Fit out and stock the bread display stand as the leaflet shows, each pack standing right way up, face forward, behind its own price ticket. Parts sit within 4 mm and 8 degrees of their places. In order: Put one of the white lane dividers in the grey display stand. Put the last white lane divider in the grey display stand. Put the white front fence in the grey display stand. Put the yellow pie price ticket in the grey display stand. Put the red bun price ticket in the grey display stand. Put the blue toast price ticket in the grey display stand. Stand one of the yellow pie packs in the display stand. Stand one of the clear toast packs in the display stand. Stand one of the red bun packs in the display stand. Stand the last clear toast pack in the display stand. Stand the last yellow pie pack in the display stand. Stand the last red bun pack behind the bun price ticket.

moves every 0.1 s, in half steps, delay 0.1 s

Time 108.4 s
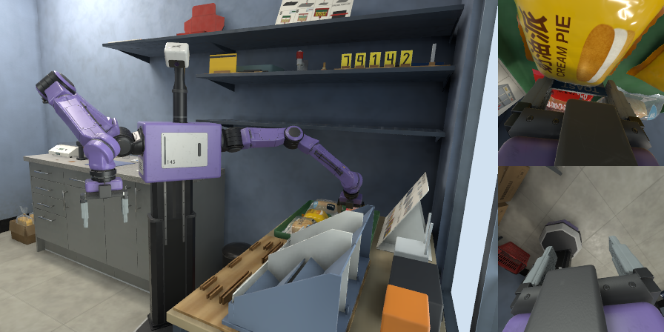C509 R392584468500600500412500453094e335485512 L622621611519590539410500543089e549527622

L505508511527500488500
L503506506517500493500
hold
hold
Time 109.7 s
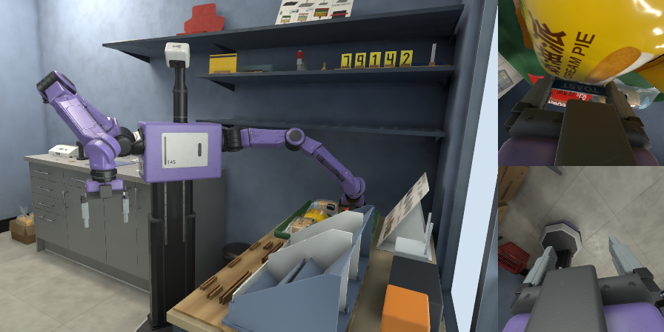C509 R392584468500600500412500453094e336485512 L624618612520580557406500533089e549528611

L506470501500478500500
L507478507500484500500
L509486513500490500500
L508492517
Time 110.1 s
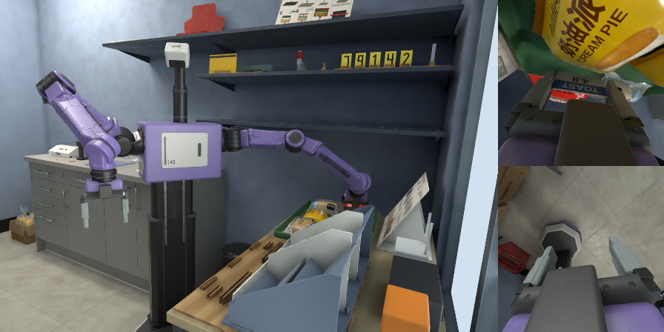C509 R392584468500600500412500453094e336485512 L625613612513580559402500522089e549530608

L507496515
L503498506
L495504491
L488512479
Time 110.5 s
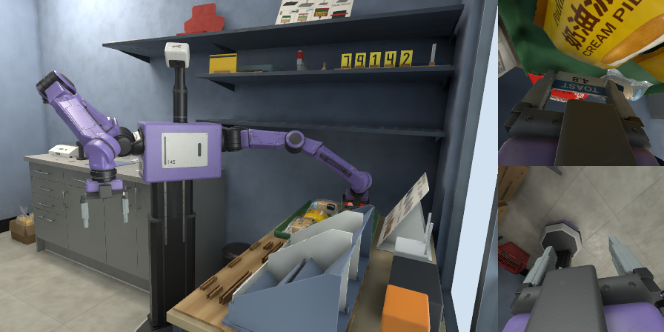C509 R392584468500600500412500453094e336485512 L626612614512580559402500520089e549531608

L484522472494502501500
L484530472488506503500
L486524481482512504500
L489512489475518506500
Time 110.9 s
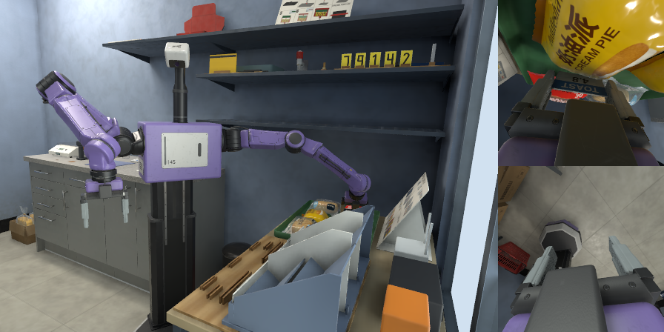C509 R392584468500600500412500453094e336485512 L624616610513582556403500522089e549531607

L492490497469520509500e498468590
L494470503463520511500e494472610
L495448506461518512500
L497430508461516514500
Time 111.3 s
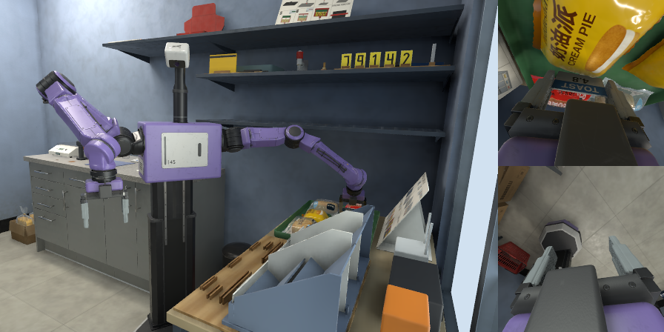C509 R392584468500600500412500453094e336485512 L623614610514591540406500533089e549526619

L499412508463514515500
L499402508464514515500
L499406506471514513500
L497422506477512512500
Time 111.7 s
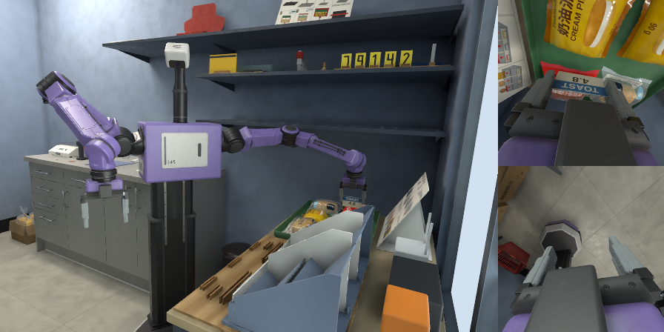C509 R392584468500600500412500453094e336485512 L623599611509598518409501541089e546526637

L497448506
L499474506494504503500
hold
hold
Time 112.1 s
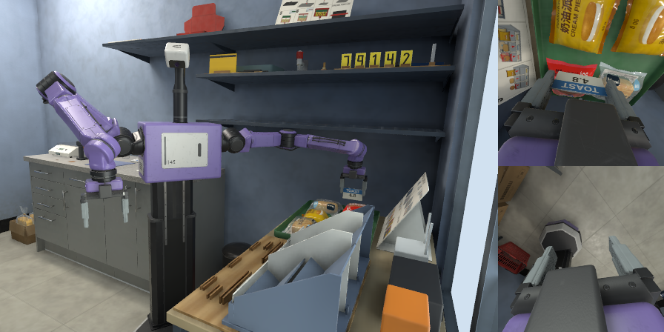C509 R392584468500600500412500453094e335485512 L623591611506599510411501545089e544531642

hold
hold
L476496480500508502500
L451492459500518502500e487554527
L425488437500530502500
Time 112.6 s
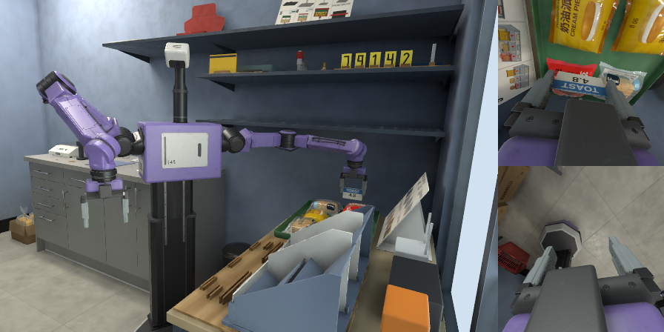C509 R392584468500600500412500453094e335485512 L622591611505599509411500546089e544532643

L406484427500538502500
L395480420500542504500
L389480414500544504500
L388480411500546504500
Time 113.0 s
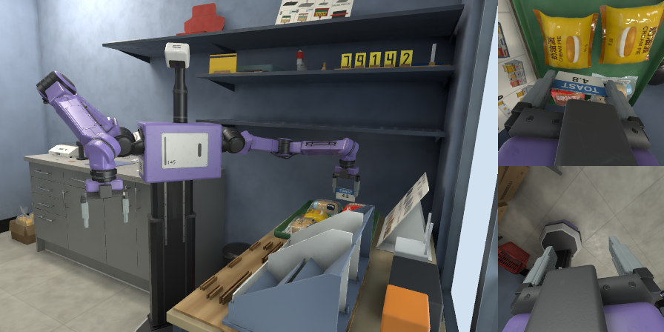C509 R392584468500600500412500453094e335485512 L608589600506599508421500562089e540543648

L386482409499546506500
L386484409499546506500
L384484409499546506500
L386484407499546506500
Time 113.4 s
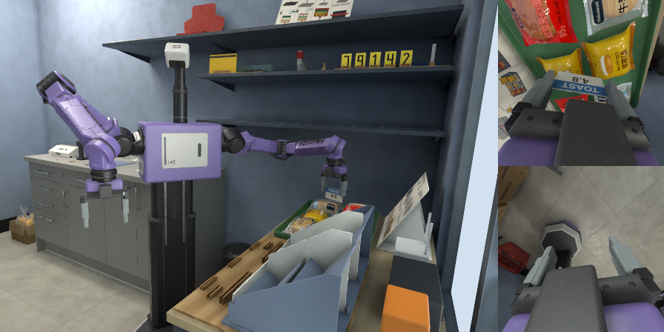C509 R392584468500600500412500453094e336485512 L590586585507600506440499580089e539545650

L386486405497546506500
L391488402497544506500
L393492398497544506500
L399494394499542506500
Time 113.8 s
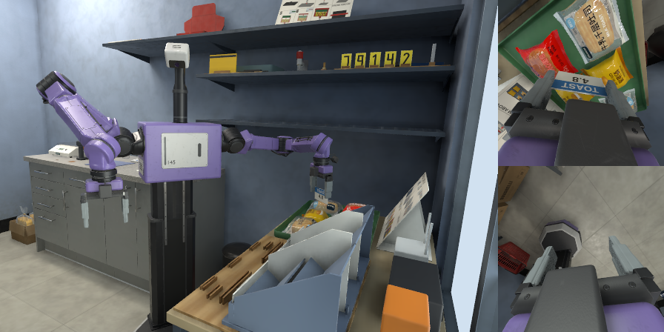C509 R392584468500600500412500453094e336485512 L572583570506600504462498592089e542538647

L404496391500540504500
L406500387498538504500
L408502383498538504500
L410502381498538504500
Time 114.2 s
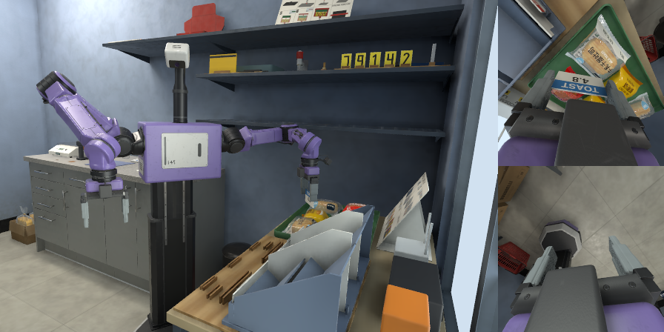C509 R392584468500600500412500453094e336485512 L557582553505600504484497599089e546521634

L412502382498538504500
L411504379497538506500
L411504379497538506500
L411504379498538504500
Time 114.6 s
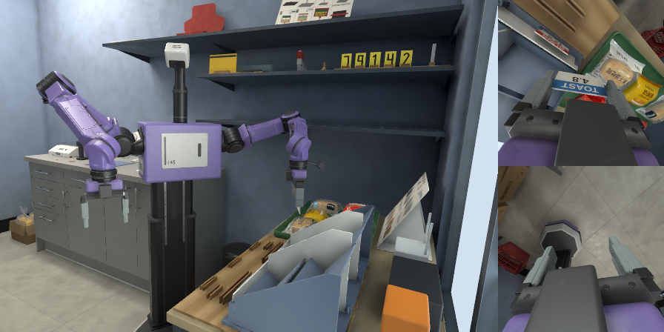C509 R392584468500600500412500453094e336485512 L542582534504600502505497600089e545508614

L411504379496538504500
L411504379496536504500
L413504380498536504500e457506382
L415510380498536504500e452518383
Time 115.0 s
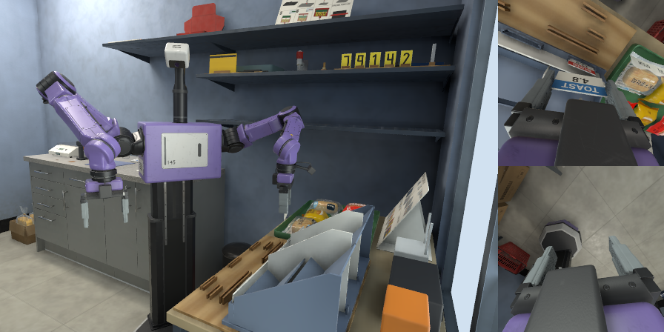C509 R392584468500600500412500453094e336485512 L528583514503600501526498597089e539504593

L425520379498534504500e448532385
L446544383498526504500
L472570387498518502500
L495588399
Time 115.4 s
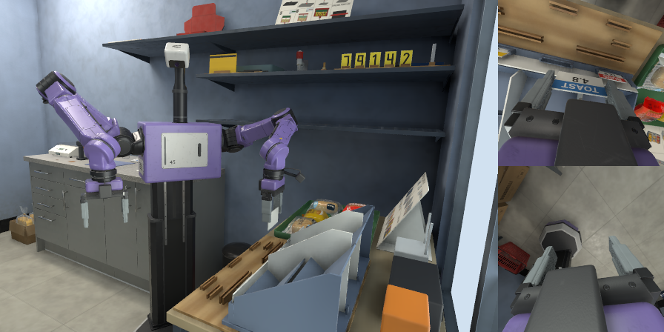C509 R392584468500600500412500453094e336485512 L516585495501600501544499590089e531508574

L508596412
L512588439
L507574465
L503546484
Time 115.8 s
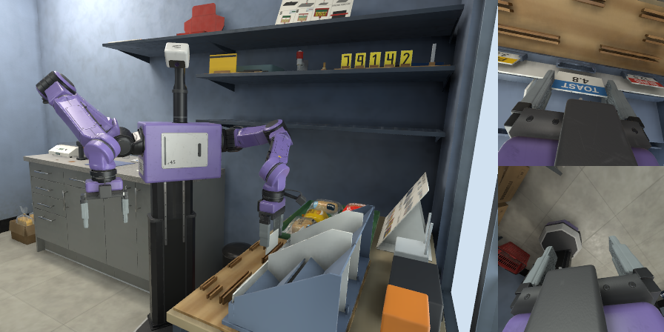C509 R392584468500600500412500453094e335485512 L516600481500600501547499588089e522520560

hold
L500508498
hold
L500502500
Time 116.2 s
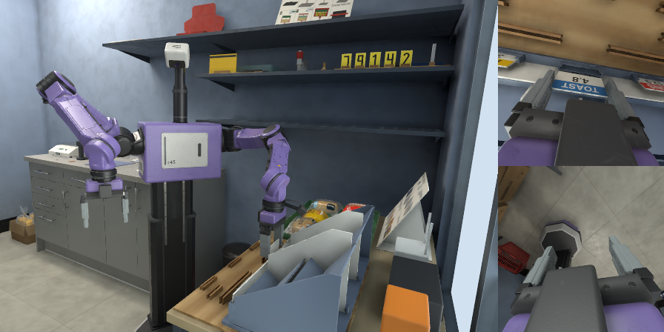C509 R392584468500600500412500453094e336485512 L517605479501600500547500588089e521524558

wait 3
L500502500
L500506502
L498510502
L498514502
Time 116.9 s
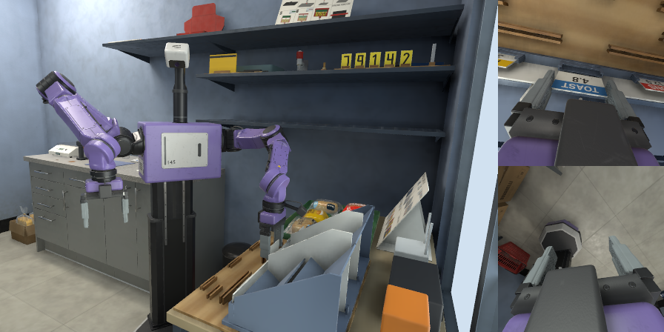C509 R392584468500600500412500453094e335485512 L517606479501600500547500588089e521524558

L498514502
L498516500
L500514500
L500514500
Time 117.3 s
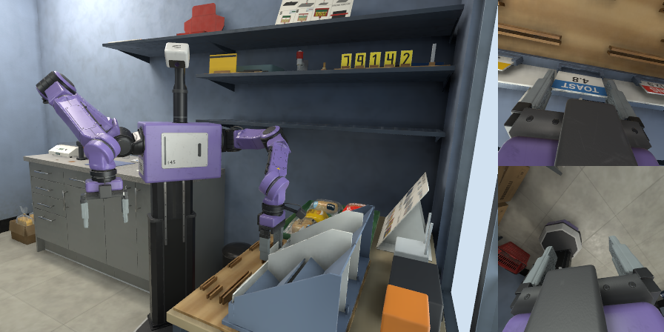C509 R392584468500600500412500453094e335485512 L516608479501600500547500588089e520525558

L500514500
L500514500
L500514500
L500514500
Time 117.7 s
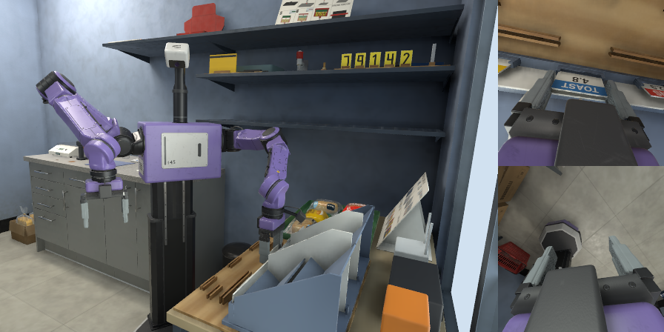C509 R392584468500600500412500453094e335485512 L516611479501600500547500588089e520526558

L500516500
L500516500
L500514502500502500500
L500514502e504512504
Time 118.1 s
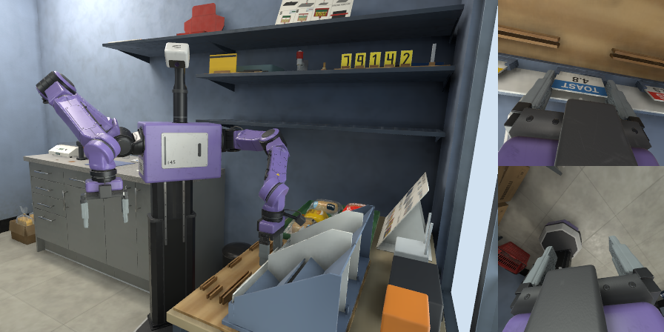C509 R392584468500600500412500453094e335485512 L516613479501600500547500588089e520528557

L500514500
L500514500
L502512500
L500500500
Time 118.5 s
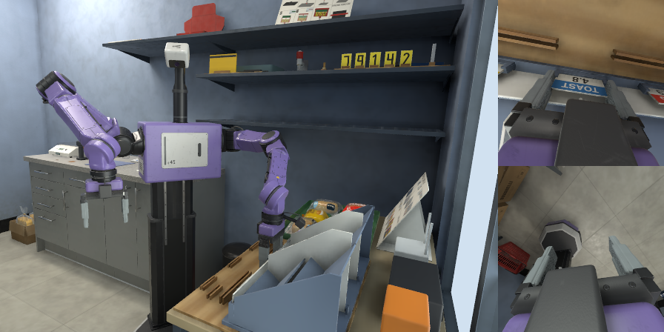C509 R392584468500600500412500453094e336485512 L516615479501600499548500588089e520530557

hold
hold
hold
hold
